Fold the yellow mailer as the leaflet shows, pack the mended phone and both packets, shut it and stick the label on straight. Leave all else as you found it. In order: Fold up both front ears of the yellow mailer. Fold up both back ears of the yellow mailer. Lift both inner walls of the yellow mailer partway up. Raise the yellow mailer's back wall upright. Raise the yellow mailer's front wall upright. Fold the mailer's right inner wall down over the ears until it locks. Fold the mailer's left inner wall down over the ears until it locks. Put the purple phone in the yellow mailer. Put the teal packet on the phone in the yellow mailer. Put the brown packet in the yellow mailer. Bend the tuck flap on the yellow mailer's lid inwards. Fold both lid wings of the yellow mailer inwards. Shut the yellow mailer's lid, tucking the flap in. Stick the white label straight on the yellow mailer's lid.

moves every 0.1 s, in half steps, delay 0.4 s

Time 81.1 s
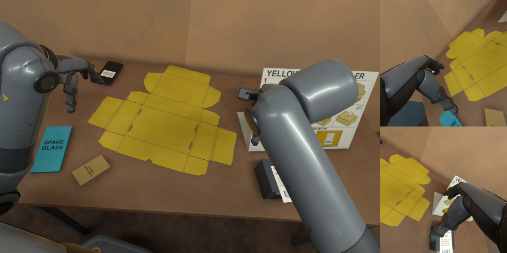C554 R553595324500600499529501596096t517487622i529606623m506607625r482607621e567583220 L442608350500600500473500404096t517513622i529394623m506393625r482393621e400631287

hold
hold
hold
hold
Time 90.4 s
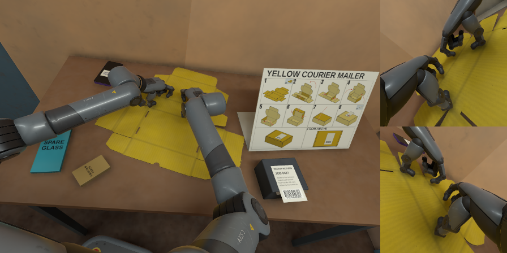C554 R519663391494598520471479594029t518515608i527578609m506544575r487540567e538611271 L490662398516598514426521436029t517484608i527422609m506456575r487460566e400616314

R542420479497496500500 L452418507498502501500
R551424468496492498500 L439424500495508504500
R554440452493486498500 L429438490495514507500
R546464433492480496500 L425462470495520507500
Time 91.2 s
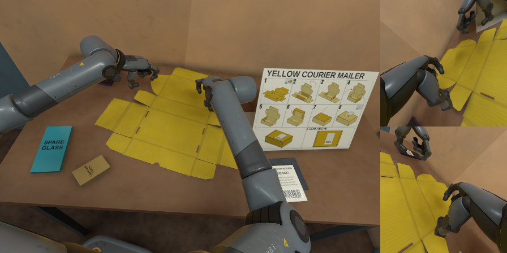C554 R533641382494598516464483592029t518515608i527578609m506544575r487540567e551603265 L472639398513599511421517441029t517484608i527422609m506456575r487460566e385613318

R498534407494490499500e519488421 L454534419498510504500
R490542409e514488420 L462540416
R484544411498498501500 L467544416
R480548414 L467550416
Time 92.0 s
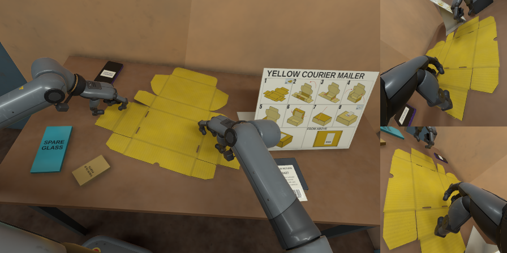C554 R536650340494599509445489583029t518515608i527578609m506544575r487540567e563596232 L448649365510599505409511459029t517484608i527422609m506456575r487460566e356617298

L500512500
hold
hold
hold
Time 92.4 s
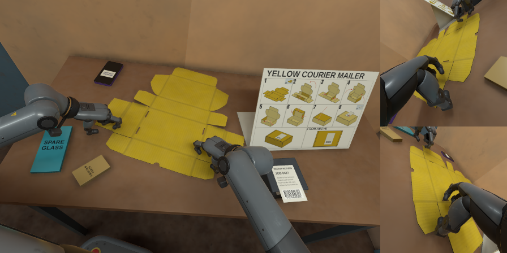C554 R533661330494599509445489583029t518515608i527578609m506544575r487540567e561597221 L445660355510599505409511459029t517484608i527422609m506456575r487460566e351620286

hold
R512500496 L510500497500502500500
R524502489500502500500 L522500493
R529504485 L530502489500502500500
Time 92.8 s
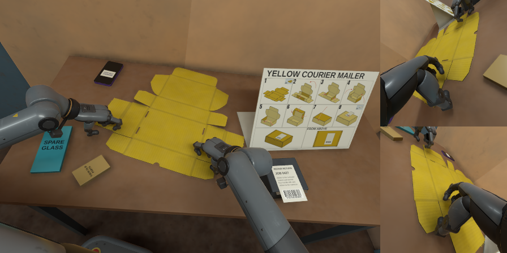C554 R533662330494599509445490583029t518515608i527578609m506544575r487540567e561597221 L445660355510599505409511459029t517484608i527422609m506456575r487460566e351620285

R529508485500502500500 L531506488
R518514491 L521512494
R506516498 L507516499
R500516500 L500514500
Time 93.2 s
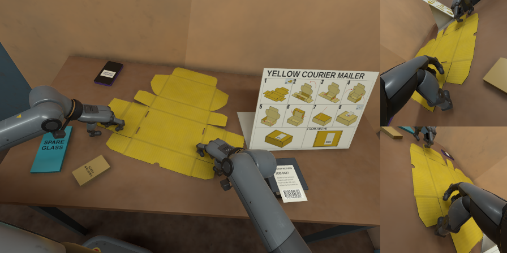C554 R537662328494599509445490583029t518515608i527578609m506544575r487540567e562596220 L448661354510599504409511460029t517484608i527422609m506456575r487460566e352620286

R498512501 L499510498
R500510500 L500506500
L501504502
L501502502
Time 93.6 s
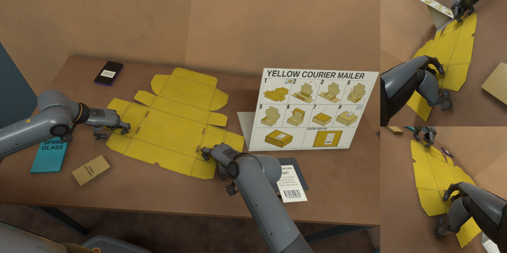C554 R540665327494599509446490583029t518515608i527578609m506544575r487540567e562595218 L451663353510599504409511461029t517484608i527422609m506456575r487460566e355622286

hold
hold
Rt499500501 L501504502
L501506502t500501500
hold
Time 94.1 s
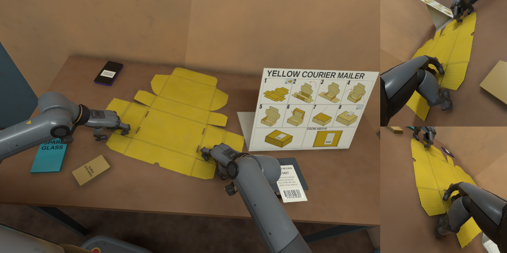C554 R540665327495600508446490584029t518515608i527578609m506544575r487540567e561596219 L451664352510599504409511461029t517484608i527422609m506456575r487460566e355622286

Rt499499501
hold
Lt500501501
R500508500
R498504501 L501504502
R497500502t499499501 L501502502
R495500504 L506500501
R492500503 L507502499
R490502503 L510502497
R487502503 L512502496
hold
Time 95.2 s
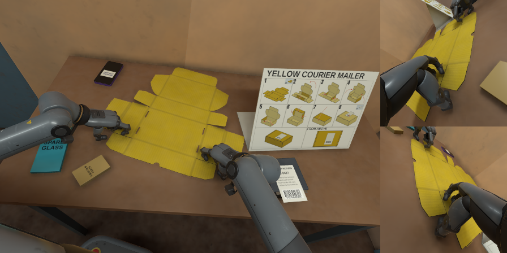C554 R540665327495600508446490584029t517515608i527578609m506544575r487540567e561596219 L452664353509599504409510461029t517485608i527422609m506456575r487460566e356623286

Rt501500500 Lt501500500
R498502501 L503502500
hold
R498500501
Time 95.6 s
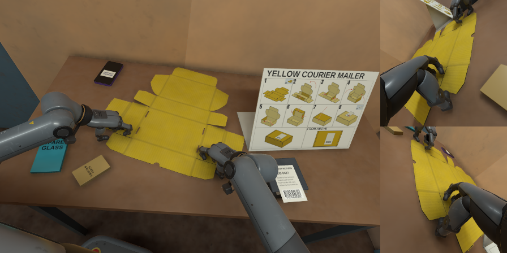C554 R538665327494599508446490583030t516515608i527578609m506544575r487540567e561596219 L453664352509599504409510461030t517486608i527422609m506456575r487460566e357623286

R498496501t502501500 L503496500t501499499
R498490501t502501499 L504490499
R494478502 L507476499t502498499
R491466502t502501499 L510464497
R484458502 L518458494
R477456506t503502499 L527456492
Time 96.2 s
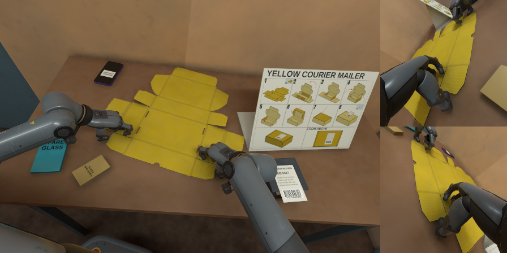C554 R538665328494599508446490583030t516514609i527578609m506544575r487540567e561596219 L453664352509599504409510461030t517486608i527422609m506456575r487460566e357623286

R467458510 L535456490499500498500
R460462511 L543460487t503498499e532510515
R454468513 L552466485t503498499
R448476515 L558474483
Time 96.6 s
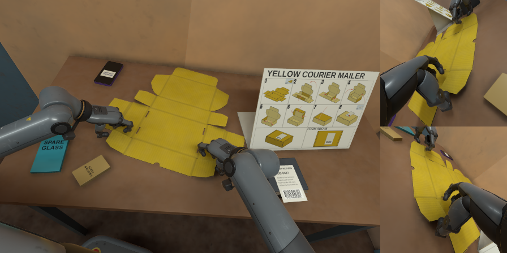C554 R536658328495599509446490583030t516514608i527578609m506544575r487540567e562594219 L455657352509599505409510461030t516486608i527422609m506456575r487460566e357623288

R444484519t502499500 L559486481500500500500
R441492519 L559496481
R440504517t500499500 L560506483t500501500
R444514516501502502500 L556516484
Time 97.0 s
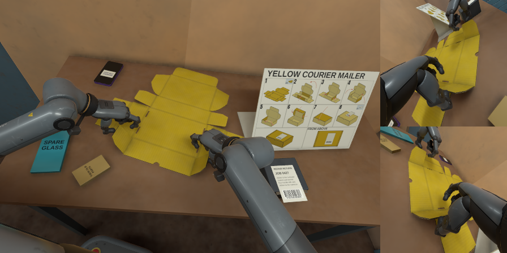C554 R528649330495599509446490583028t518516607i527578609m506544575r487540567e563593221 L463648349510599504409510461028t517484607i527422609m506456575r487460566e363624292

R467524513504510502500t499499500 L535522490500490497500t499502501
R491530507504520502500 L512528499502480493500
R498530501507526502500t499499500 L501532502505474493500t499501500
R500530503508528504500 L500532500505472493500t499501500
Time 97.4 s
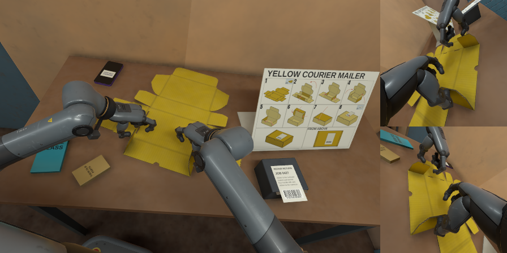C554 R516648334494599508446490583028t519516608i527578609m506544575r487540567e560600227 L476647345509599504408510461027t519483607i527422609m506456575r487460566e373626295

R500532503508526504500 L502532499505476493500
R498532504507520502500 L503534500503480495500
R498532501506512501500 L501534502503486495500t499500500
R498530501506508501500 L500532500505492496500
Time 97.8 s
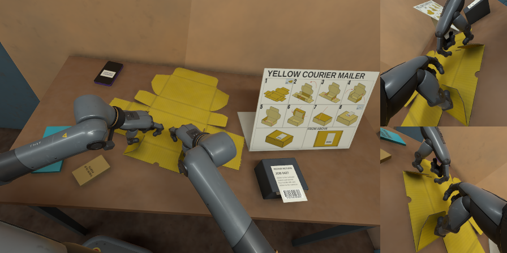C554 R511654336494599512457486589029t518515608i527578609m506544575r487540567e554608225 L481653345512599507415514450029t518485608i527422609m506456575r487460566e377630289

R498520501t499499500 L500518500503498498500
R498506501503500500500 L500512500
R501506502
hold
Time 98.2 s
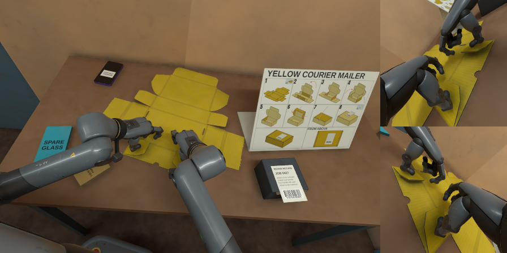C554 R511660337494598517471482594029t518515608i527578609m506544575r487540567e546617221 L481659345514598511423518438029t518485608i527422609m506456575r487460566e379633280

Lt501501501
Rt501500500
Lt502501501
hold
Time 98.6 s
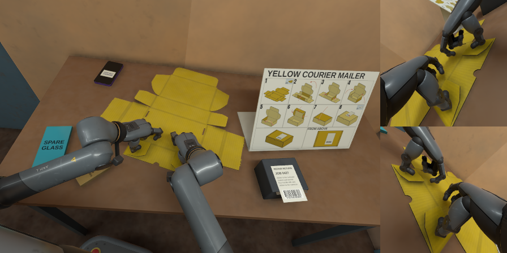C554 R510662337494598520473479594029t517515608i527578609m506544575r487540567e544618219 L482661345516598513425521437029t516484607i527422609m506456575r487460566e379633279

R503502500 L498508501
R512480499 L491484505t502502501
R526450495 L476456509
R538426490500498500500 L463426514
R548416490497496500500 L453414521500504500500t499500500
R563424499495496497500 L446420538498508504500
R574442513495496494500 L444438555498508504500t499499499
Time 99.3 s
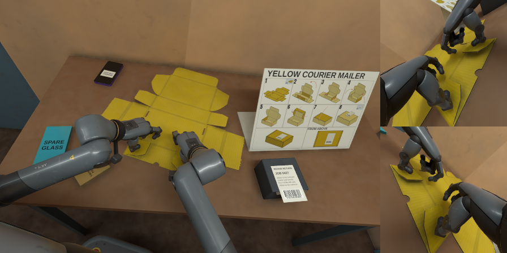C554 R512659337494598520473479594029t518515608i527578609m506544575r487540567e545617219 L480658345516598513425520437030t518485608i527422609m506456575r487460566e379633279

R578468541497502487500 L454464577500508500500
R575492563499510483500 L463486592500506497500
R573504573501514482500 L468498602502504496500
R569510575502514480500 L472506603503504495500
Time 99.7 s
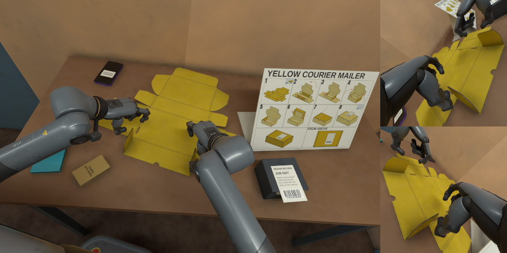C554 R525642336496598518470482594029t518515608i527578609m506544575r487540567e556604218 L469641352515598512422519440030t518486608i527422609m506456575r487460566e372630286

R562520579503512485500 L481516602
R553530583501508492500 L487528600
R545538587 L491536599502500499500
R540544586502500499500 L494542596
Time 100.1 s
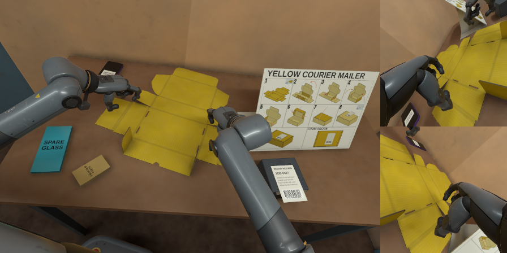C554 R542640349509598517475486596029t518515608i527578609m506544575r487540567e560601229 L461639373517598512420521444029t517485608i527422609m506456575r487460566e368624297

R533548578 L497546586
R528548567 L498548572
R517550545 L500548546
R507550522 L502550522
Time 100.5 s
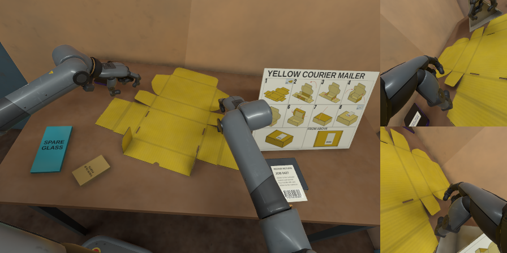C554 R554647368515598516479487597029t518515608i527578609m506544575r487540567e557604246 L458645395518598512420522445029t517485608i527422609m506456575r487460566e371618308

R502542509 L501544507
R501532504 L502532503
R498518501 L503518500
R500506500
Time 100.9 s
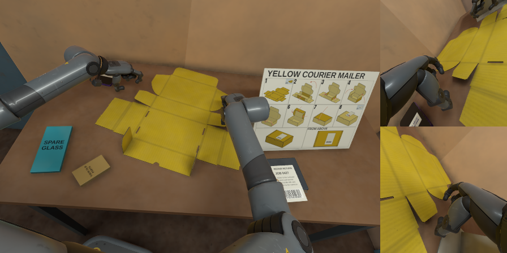C554 R560658380515597517479487597029t518515608i527578609m506544575r487540567e552604260 L458655409519598512420522445029t517485608i527422609m506456575r487460566e379613316

hold
hold
R493502501500498500500 L499500498
R486504501500496503500 L499502498
